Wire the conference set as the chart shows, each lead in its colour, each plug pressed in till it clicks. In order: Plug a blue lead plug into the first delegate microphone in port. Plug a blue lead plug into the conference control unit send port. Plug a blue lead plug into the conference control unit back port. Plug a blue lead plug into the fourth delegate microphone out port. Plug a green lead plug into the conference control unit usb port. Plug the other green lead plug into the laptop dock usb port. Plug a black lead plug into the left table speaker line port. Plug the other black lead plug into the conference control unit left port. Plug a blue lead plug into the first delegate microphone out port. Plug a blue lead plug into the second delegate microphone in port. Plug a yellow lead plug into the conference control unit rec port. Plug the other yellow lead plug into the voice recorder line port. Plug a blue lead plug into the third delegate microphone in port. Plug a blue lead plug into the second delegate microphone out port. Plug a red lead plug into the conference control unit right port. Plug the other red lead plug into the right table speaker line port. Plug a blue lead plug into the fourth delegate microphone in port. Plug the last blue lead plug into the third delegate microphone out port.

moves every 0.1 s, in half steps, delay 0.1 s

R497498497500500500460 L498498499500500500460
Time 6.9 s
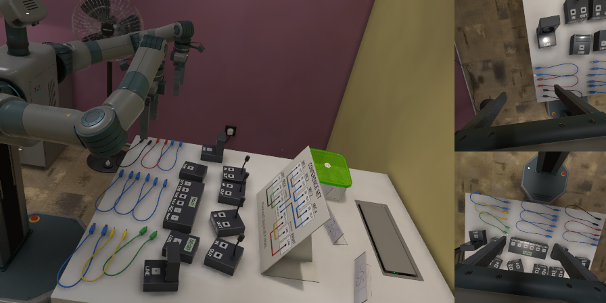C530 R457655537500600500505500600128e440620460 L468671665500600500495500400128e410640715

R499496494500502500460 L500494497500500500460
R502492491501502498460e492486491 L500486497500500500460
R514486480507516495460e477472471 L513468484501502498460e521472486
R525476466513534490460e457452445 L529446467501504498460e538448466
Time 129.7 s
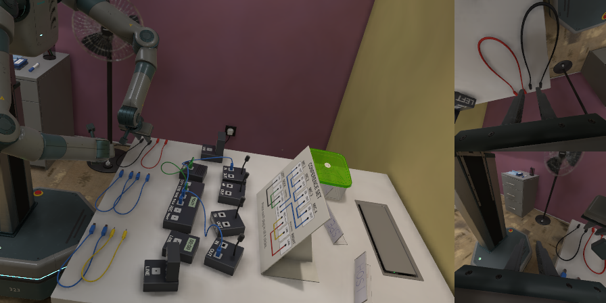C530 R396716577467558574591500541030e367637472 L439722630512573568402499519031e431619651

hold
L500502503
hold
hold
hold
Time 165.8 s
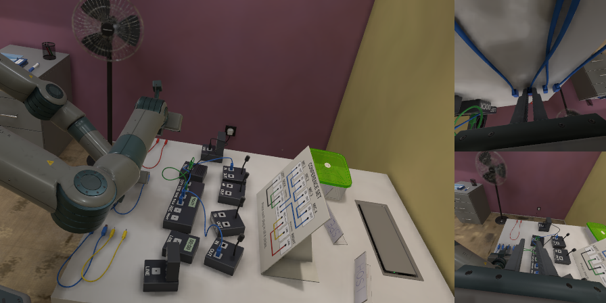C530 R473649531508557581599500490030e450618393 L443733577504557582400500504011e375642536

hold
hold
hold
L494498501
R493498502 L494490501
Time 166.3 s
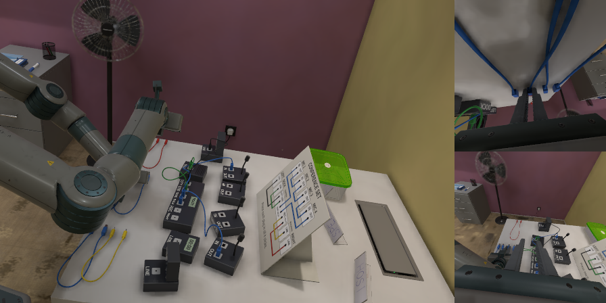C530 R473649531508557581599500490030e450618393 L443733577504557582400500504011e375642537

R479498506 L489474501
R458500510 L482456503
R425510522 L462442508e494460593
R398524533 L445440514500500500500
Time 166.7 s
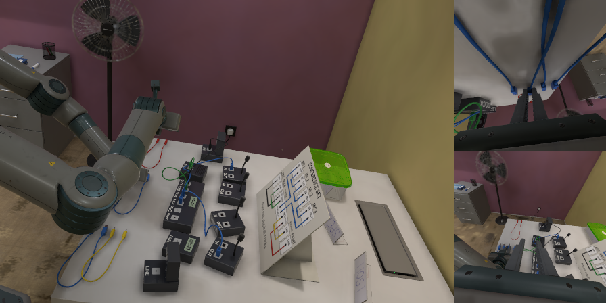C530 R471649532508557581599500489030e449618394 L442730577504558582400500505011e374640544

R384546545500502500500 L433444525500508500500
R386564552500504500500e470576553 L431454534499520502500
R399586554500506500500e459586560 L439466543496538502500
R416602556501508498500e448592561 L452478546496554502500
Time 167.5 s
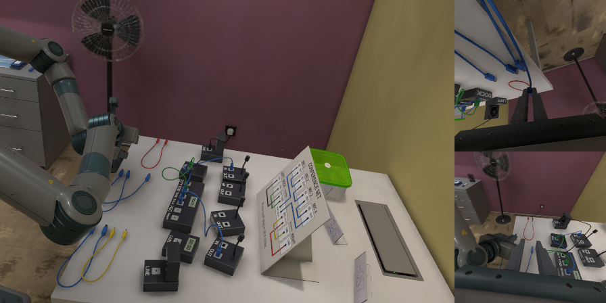C530 R441676549513557581599500484030e436644410 L426718589537559572411501545011e356623587

R520644539e457546547 L513520529504536498500e449510534
R532642534e465534549 L512522523503524497500
R541630526e476520552 L510522516501512498500
R543618520e484508551 L507520511
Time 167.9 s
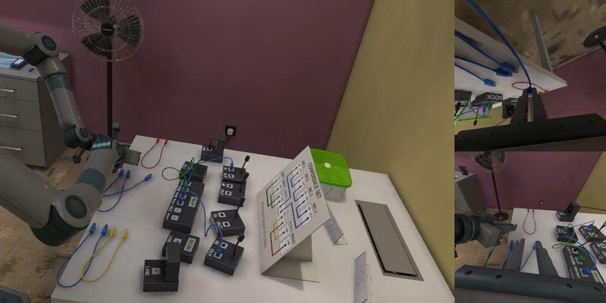C530 R443702557515557581598500482030e428654418 L428722594554558561425500566011e347623595

R537592512e491502546 L505512504
R529568506e496498540 L502506501
R520540501e499496527
R508520499e500496518
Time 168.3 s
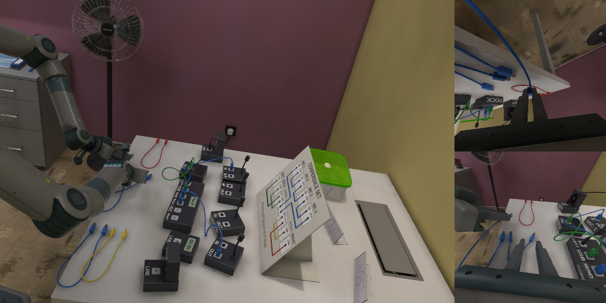C530 R449721560515557581598500482030e425655426 L429725596556558560427500568011e347624594

R504506498
R500502497
hold
R498498499
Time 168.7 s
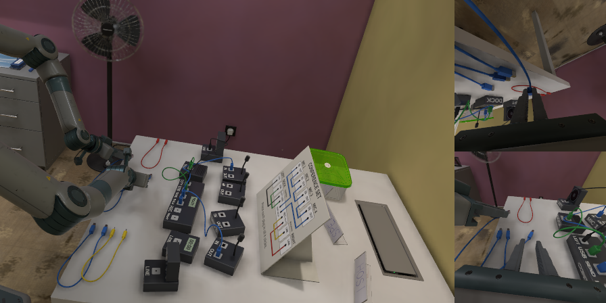C530 R450724560515557581598500482030e425655427 L429725596556558560427500568011e347624594

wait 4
L500498497
R500498497 L501498496
R501496496
hold
hold
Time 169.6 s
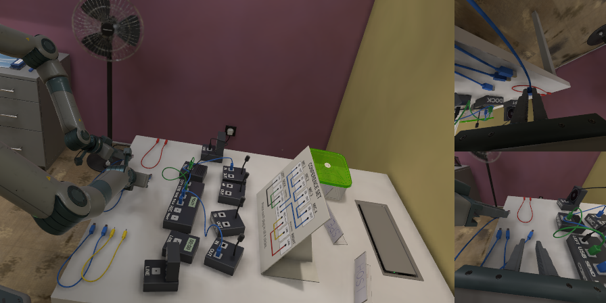C530 R451724560515557581598500482030e425655427 L429725596555558560426500568011e347625594

hold
R498498506
R499498517
R504502537
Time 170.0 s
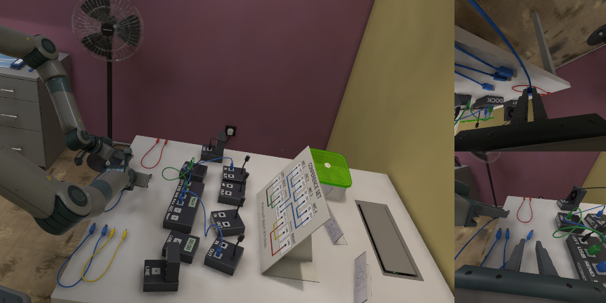C530 R451724561515557581598500482030e425655427 L429725596555558560426500568011e347625594

R508510553
R508524563
R508534560
R505540548498502499500
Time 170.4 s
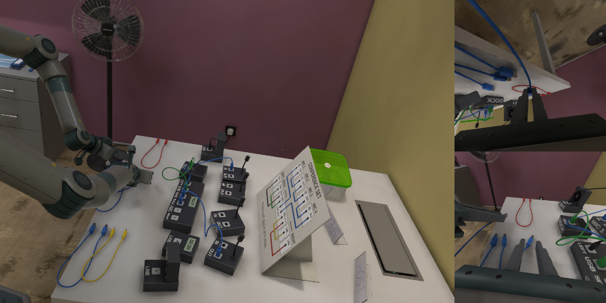C530 R452727570515557581598500482030e425652438 L429725596555558560426500568011e347625594

R505536532
R503526515
R502514504
hold
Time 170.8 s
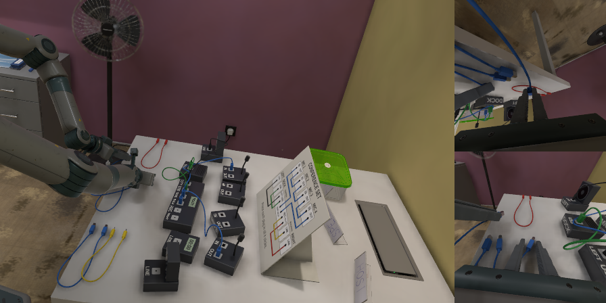C530 R453733576516557580598500481030e422648452 L429725596555558560426500568011e347625594

hold
hold
hold
R497502497500500500470
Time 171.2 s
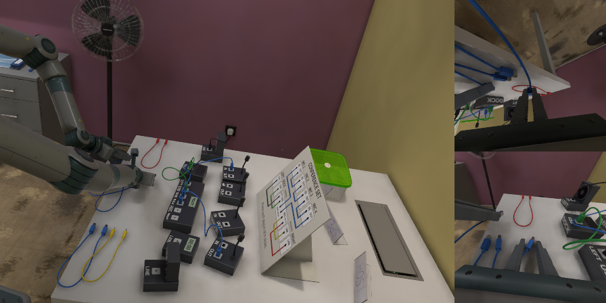C530 R454733576516557581598500481030e422647454 L429725596556558560426500568011e347625593

hold
hold
hold
hold
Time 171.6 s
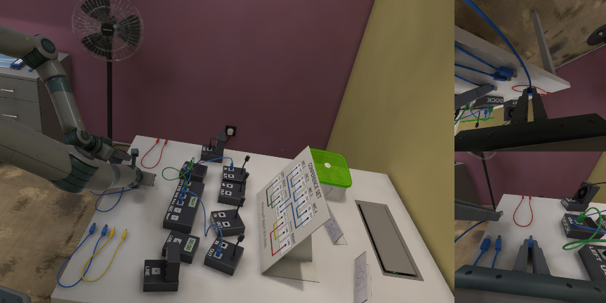C530 R454733576515557581598500481011e423646455 L429725596556558560426500568011e347625593

hold
R495498496 L498494499
R495492496 L497486497
R494470495 L493464497
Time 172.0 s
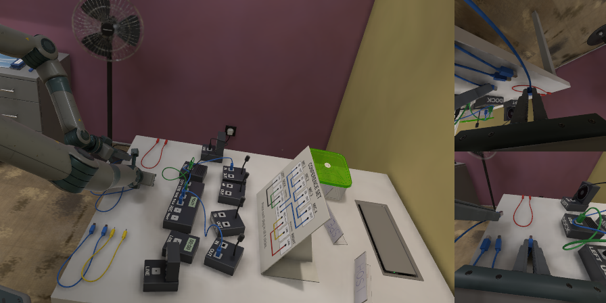C530 R454733576515557581598500481011e423647454 L429725596555558560426500568011e347625594

R495436493499502502500e515512450 L485440490
R499392486501504506500 L471404482495498496500
R501358480501508511500 L458380476488498496500
R503344474501512524500 L450362470478494492500e447412565
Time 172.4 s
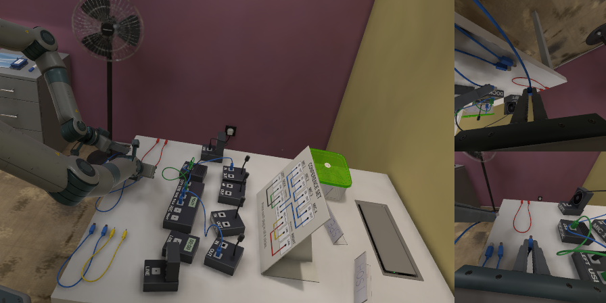C530 R454721575516558580598502479011e425649446 L426713594556558559426502568011e345619598

R503344471501518537500 L444356467468492489500e433408567
R505350468501526550500 L442356463456488487500e417410564
R502358466500534560500 L441358462447484486500e401414561
R502366466498540568500 L443360459439480486500e393414555
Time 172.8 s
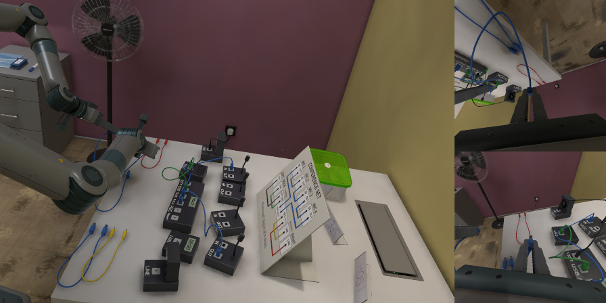C530 R455695570513561578591524467011e433645434 L416689588557566549424521561011e333603610

R499380466496544574500 L444366457435478488500e390420547
R498396467494548577500 L449376458431476493500e393424537
R497412469492552576500 L452388461430474494500e395432528
R494432472489554576500 L458400463430472497500e403436521
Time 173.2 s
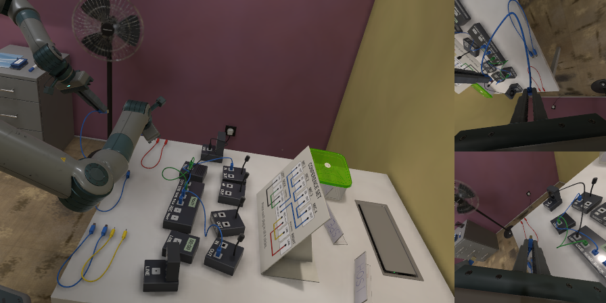C530 R455674564505567574560557444011e438639430 L407666581556578528419546536011e314589619

R493446474488554575500 L462410464430472500500e415448513
R492462475486554574500 L468422466431472506500
R491476477486556571500 L473430470433470510500
R489494478484558570500 L477442474433470513500
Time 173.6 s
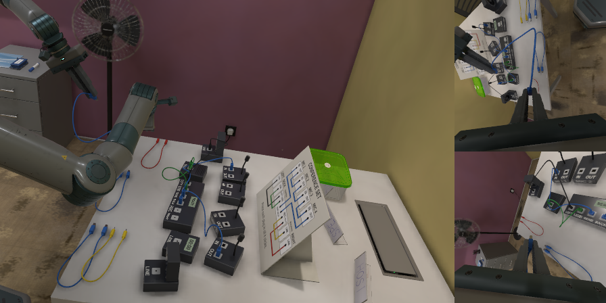C530 R455665560497573569508569428011e439637432 L400651576553585503415553501011e298579622

R491508480481558567500 L482452475436470515500
R491520482482554560500 L486466479442472517500
R490524487482548550500 L491478482451476516500
R490522490487534535500 L494488488466482513500
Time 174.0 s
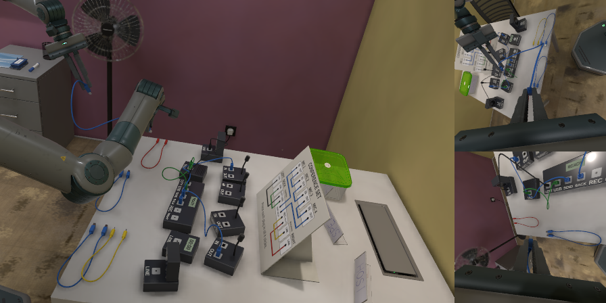C530 R453667557490577563457554427011e438638435 L397643572546587480414538467011e290576622

R494516492491520521500 L496494492481490508500
R497506495497510510500 L498496493492496504500
hold
hold
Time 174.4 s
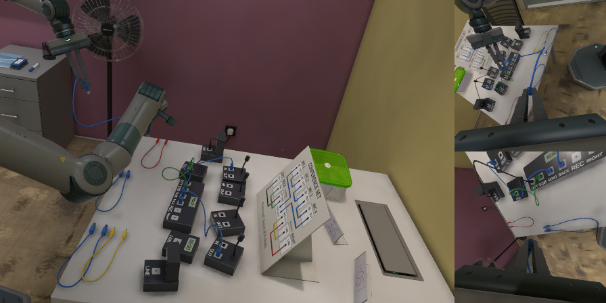C530 R452670556487579560441543432011e436640437 L396642571543586472414529458011e289576622

hold
hold
hold
L501500496
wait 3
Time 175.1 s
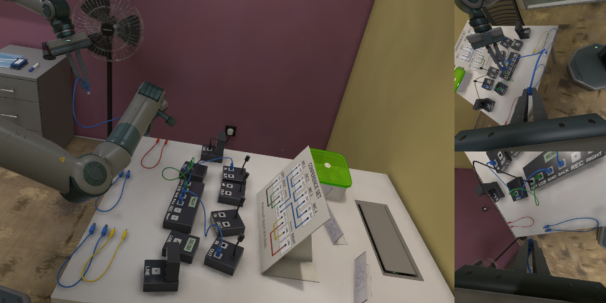C530 R452670556487579561441543432011e436640437 L396642571543586472414529458011e289576622

hold
B503502497
B509508492
B517515486
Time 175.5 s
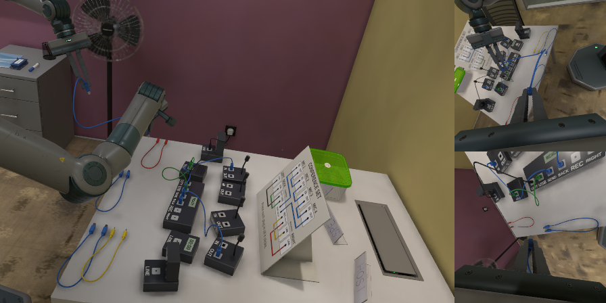C530 R453669556488579561441543432011e436640437 L397642571543586472414530458011e290577622

B524521480
B531526474
L499500502 B537531470
R498498499 B542535465
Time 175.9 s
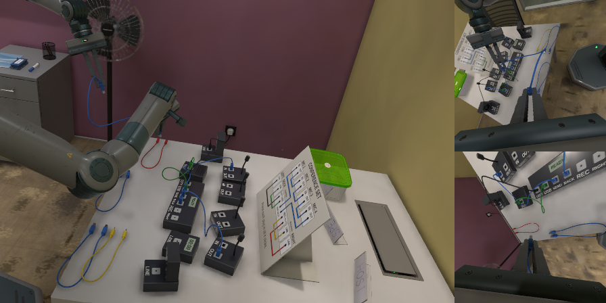C530 R464670560492579561436543436011e439640442 L410643579541586469411529464011e304577635

B546538461
B549541459
B552543457
B554544455
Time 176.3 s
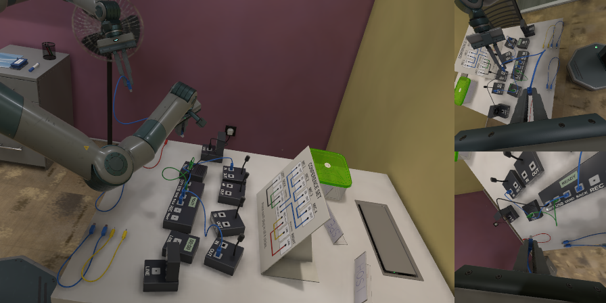C530 R485670566499579562429543444011e446640450 L433642590537586465408529475011e333577657

B554545454
B554544455
B553543456
B550541458
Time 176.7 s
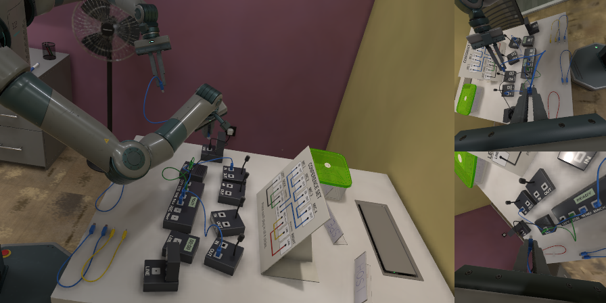C530 R510670568507579561422543454011e455640459 L461643600532586460405529487011e371576680

B546539461
B542535465
B537531469
B531527473
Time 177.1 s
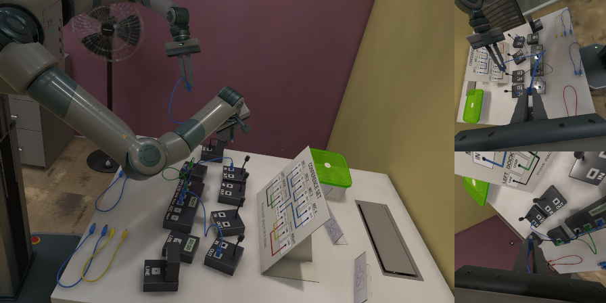C530 R530670568514579560418543463011e464640466 L486643605527586456404529498011e406576695

B525522479
B518516485
B511509490
hold
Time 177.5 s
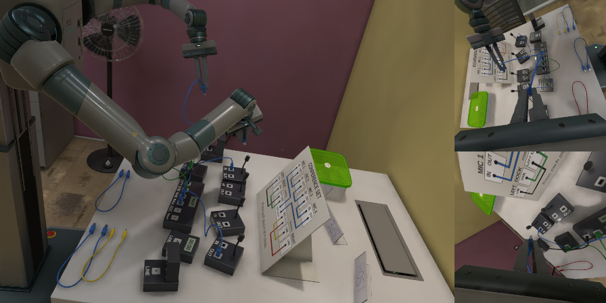C530 R541670567517579559416543468011e469640469 L499643607525586455404529504011e427576702

hold
hold
hold
hold
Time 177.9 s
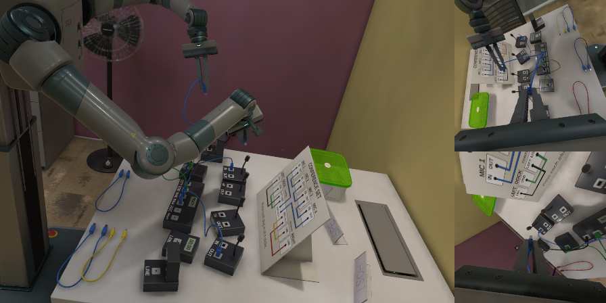C530 R541669566518578559416543468011e470640469 L499642606525586455405530504011e429576702

hold
hold
hold
hold
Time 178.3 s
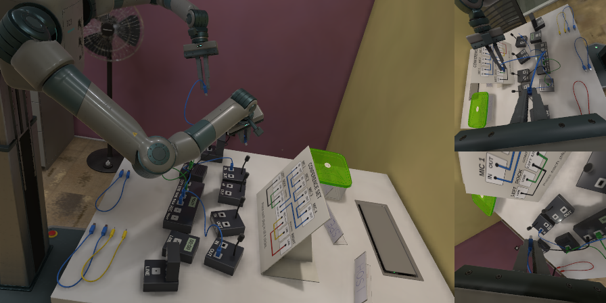C530 R541670567518579559416543468011e470640469 L499643606524586455404529504011e429577702

R497498497
hold
hold
R497502497500504503500 L497498497499498502500
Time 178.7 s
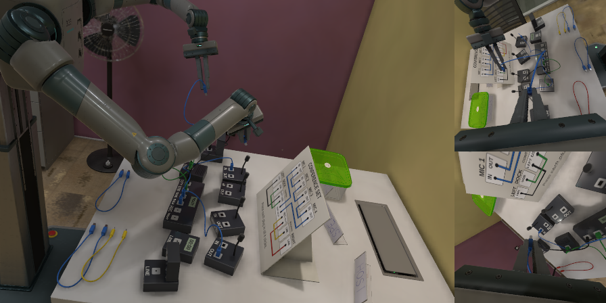C530 R541670567518579559416543468011e470640469 L499642606525586455405529504011e429576702

R495508496501508508500 L495498496495496506500
R491526498504520521500 L497504495489490517500
R487548500505532535500 L499512492483486527500
R483584502503544547500 L508532491479482535500
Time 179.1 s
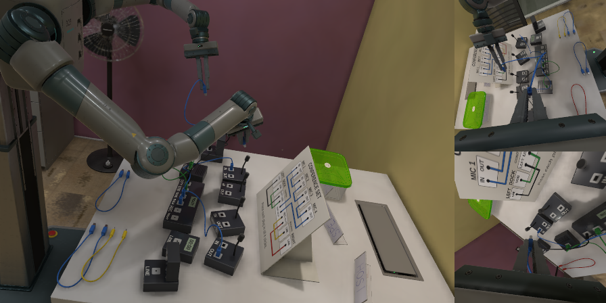C530 R540673567516579559410536475011e470641470 L499643606521585452403523499011e429577702

R482614503502550551500 L516554490478482536500
R483636505501548547500 L525582492484486529500
R485642506501538537500 L532598492490490518500e544546471
R486634504499524523500 L535608495e542548470
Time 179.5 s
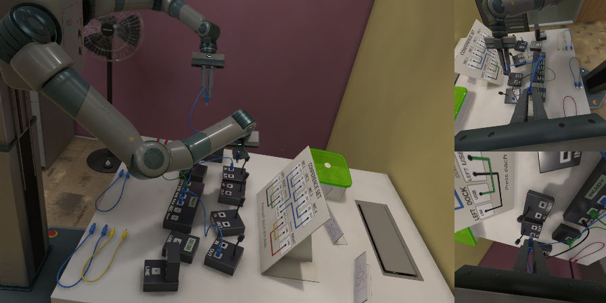C530 R538693568508582557400508503011e466647476 L502654605509582444401502488011e434582700

R487618503501514511500 L536606493e541548469
R492588501500506503500 L529592496e533546472
R494560498 L521570496e527536476
R497528497 L513542497
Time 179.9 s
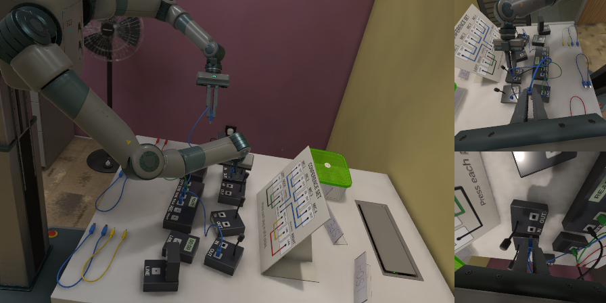C530 R536713568506582557401500511011e461653482 L509672604508582443401500487011e440591695

L505520497500500500500
R497500497 L500506497500500500500
hold
L498498499
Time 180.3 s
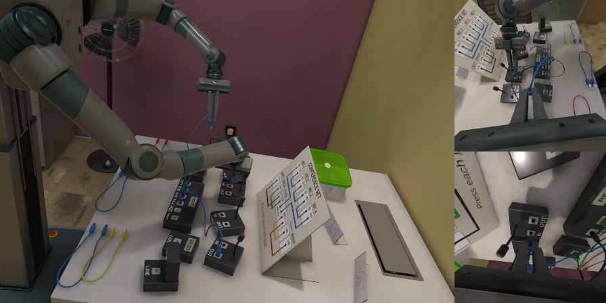C530 R536716568507582556401500511011e460654483 L510677604508582443401500487011e442593693

R498496499
hold
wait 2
R500502497
R500506497502500501500
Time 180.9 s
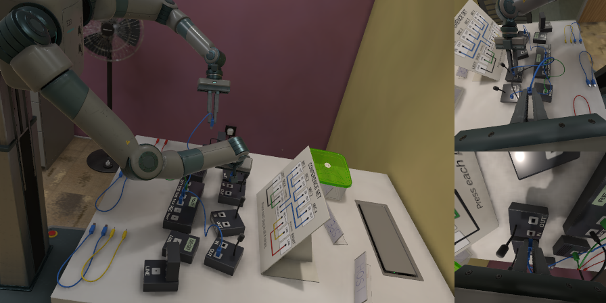C530 R536716568507582556401500511011e460654483 L510677604508582443401500487011e442593693

R500510497
R500510497
R500510497
R497510497
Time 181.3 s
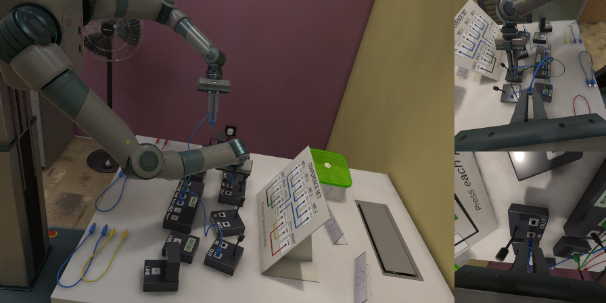C530 R536718568506582557401500511011e460654484 L510677604508582443401500487011e442593693

R497510497
R497510497
hold
hold
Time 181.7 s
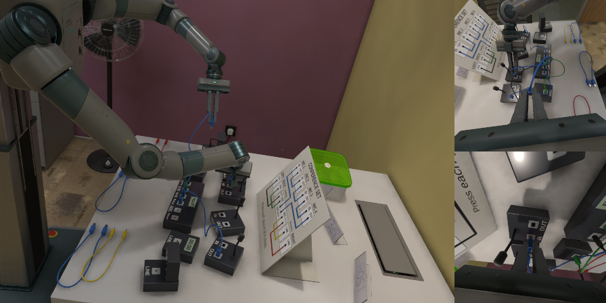C530 R536720568506582557401499511011e460654484 L510677604508582443401500487011e442593693

R498502499
hold
hold
R498504499
